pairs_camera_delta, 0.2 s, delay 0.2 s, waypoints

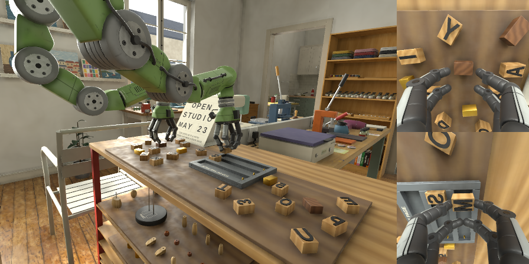R 117 56 829, 9 99 8, 73 -11 67, 34, tips 18 -24 147, 18 26 147, -18 7 141, -18 -7 141. L -157 30 984, -4 98 20, 75 -11 65, 45, tips 18 31 146, 18 -30 146, -18 -30 146, -18 30 146. Base. Camera 285, 3 -98 -20

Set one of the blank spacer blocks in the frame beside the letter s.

R: position x=+0 y=+14 z=+3 rotation rx=+0.0 ry=-0.2 rz=-0.1 grip=-15 thumb thumb_x=+0 thumb_y=+16 thumb_z=-5 index index_x=+0 index_y=-22 index_z=-7 middle middle_x=+0 middle_y=-2 middle_z=-1 ring ring_x=+0 ring_y=+2 ring_z=-1 | L: position x=+0 y=+14 z=+3 rotation rx=+0.0 ry=+0.0 rz=-0.3 grip=+1 thumb thumb_x=+0 thumb_y=+0 thumb_z=+0 index index_x=+0 index_y=-1 index_z=+0 middle middle_x=+0 middle_y=-1 middle_z=+0 ring ring_x=+0 ring_y=+1 ring_z=+0 | base forward=+0 left=+0 turn_left=+0.0
